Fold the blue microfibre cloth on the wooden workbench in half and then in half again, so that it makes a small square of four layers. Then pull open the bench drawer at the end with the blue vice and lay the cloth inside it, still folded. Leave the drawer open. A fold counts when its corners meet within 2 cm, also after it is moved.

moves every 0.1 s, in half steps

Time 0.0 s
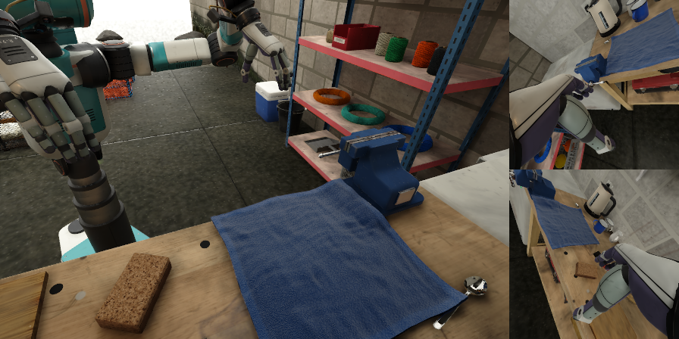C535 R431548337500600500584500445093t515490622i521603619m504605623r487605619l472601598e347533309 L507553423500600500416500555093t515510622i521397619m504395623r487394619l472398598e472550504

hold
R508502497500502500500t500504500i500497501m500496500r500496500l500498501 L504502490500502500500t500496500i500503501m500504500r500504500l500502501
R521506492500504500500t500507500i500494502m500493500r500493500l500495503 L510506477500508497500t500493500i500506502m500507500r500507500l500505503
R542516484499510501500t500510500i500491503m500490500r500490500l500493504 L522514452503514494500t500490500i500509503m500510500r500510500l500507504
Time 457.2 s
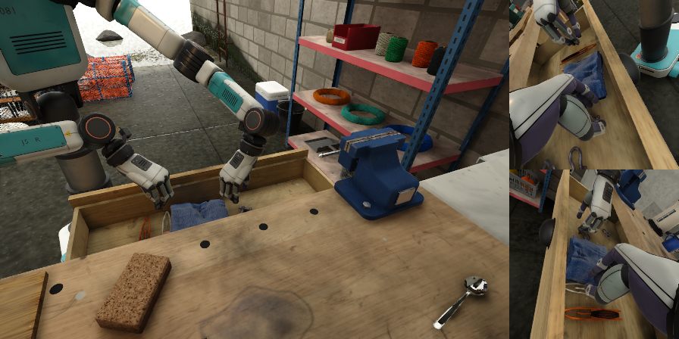C535 R439618382501600498599498484012t515534622i521561622m504561623r488562619l473563608e353555332 L489626401513598512580482558036t514478622i521427623m504427622r488426620l473425608e454551464

hold
R496488499500502500500t500496500i500504500m500504500r500504500l500504500 L504486501497496503500t501504500i500496500m500495500r500496500l500496499
R491474495500504497500t500493500i500507500m500507500r500507500l500507500 L511468502496492504500t501508500i500492500m500492500r500492500l500493499
R484452491498506496500t500490500i500510500m500510500r500510500l500510500 L520444505492486506500t500511500i500489500m500489500r500489500l500491498
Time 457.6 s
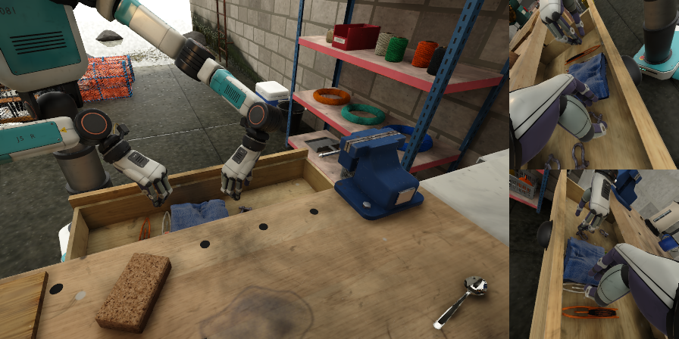C535 R438614381503600498598497482021t515530622i521566623m504566623r488566619l473568608e352555331 L491621401510599510577486562046t515483622i521422623m504422623r488421620l472420607e455550465

R477434487500506494500t500489500i500511500m500511500r500511500l500511499 L527426508489480509500m500492500l500492498
R468428482498504493500t500488500i500512500m500512500r500511500l500511499 L539418514485478511500t500505500
R459428477498504493500t500490500i500509500m500509500r500509500l500509499e460464467 L546418515485476511500
R453432471500504494500e453458463 L552420517486476512500
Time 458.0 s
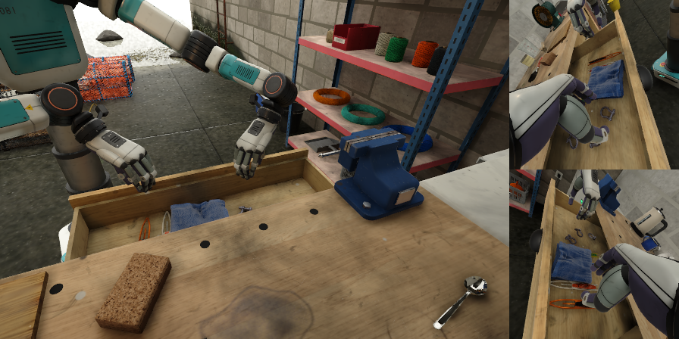C535 R431598377508600497597491479046t515517622i521579623m504579623r488579619l473581607e344549325 L500603403502600500566499575059t515489622i521416623m504415623r488415620l472414605e459546472

R447436469500502494500 L555424520486478512500
R449440470500502494500 L556428521488478511500
R455444473501502493500 L552434520488478511500
R466460481501496496500 L539450514490484508500
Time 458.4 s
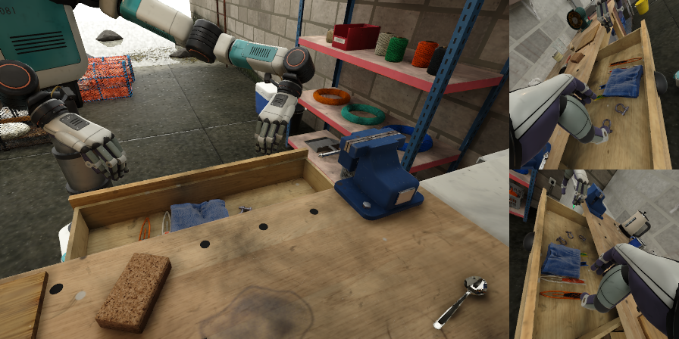C535 R420585370513599497597487478049t515515622i521580623m504580623r488580619l473582606e331540319 L511588407494599490552512585059t515490622i521415623m504415623r488415620l472414605e463539474

R480476490500492497500 L525470509494490503500
R491490495 L510486504
R497496497
hold
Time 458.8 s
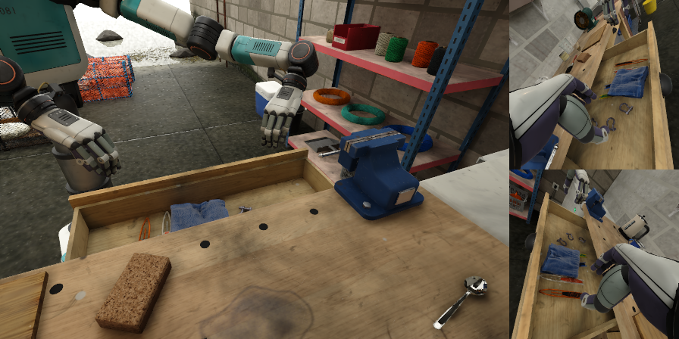C535 R418583369514599497597486481049t515515622i521580623m504580623r488580619l473582606e327537318 L513585408493599488549514586059t515490622i521415623m504415623r488415620l472414605e464537474

L500500500
hold
hold
hold
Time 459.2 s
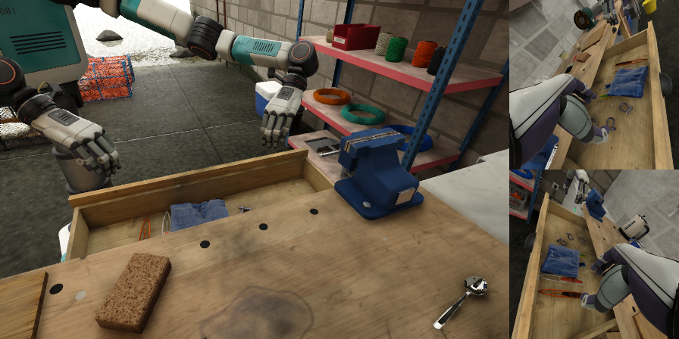C535 R418583369514599497597486481049t515515622i521580623m504580623r488580619l473582606e327536318 L513585408493599488549514586059t515490622i521415623m504415623r488415620l472414605e464537474

hold
hold
hold
hold
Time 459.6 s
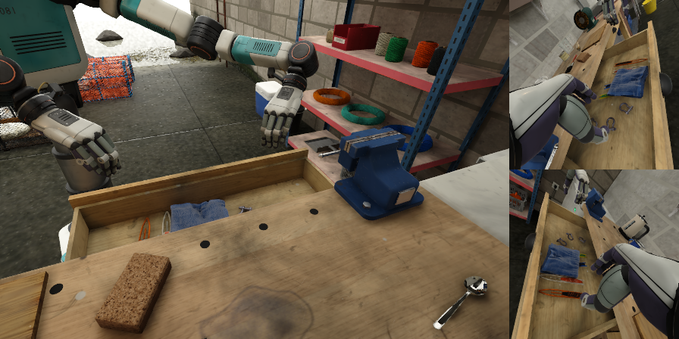C535 R418583369514599497597486481049t515515622i521580623m504580623r488580619l473582606e327536318 L513585408493599488549514586059t515490622i521415623m504415623r488415620l472414605e464537474

done
